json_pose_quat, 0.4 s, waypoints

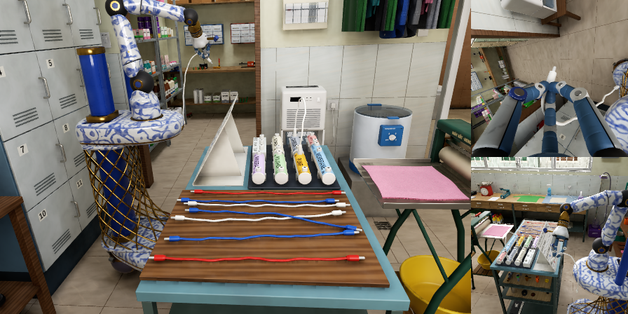R 334 258 1218, 14 65 -75, -60 -54 -59, 0, tips 0 -8 148, 5 3 146, -8 7 148. Base. Camera 635 -1518 1345, -9 92 -37, 100 8 -4
{"arm": {"position": [0.334, 0.258, 1.218], "rotation": [0.353, -0.877, 0.323, 0.052], "gripper": 0.000, "thumb": [0.000, -0.008, 0.148], "index": [0.005, 0.003, 0.146], "middle": [-0.008, 0.007, 0.148]}, "base": [0.000, 0.000, 0.000]}

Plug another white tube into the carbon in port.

{"arm": {"position": [0.335, 0.258, 1.217], "rotation": [0.352, -0.877, 0.322, 0.051], "thumb": [0.000, 0.000, 0.144], "index": [-0.002, -0.001, 0.143], "middle": [0.002, -0.001, 0.142]}, "base": [0.001, 0.007, -0.018]}
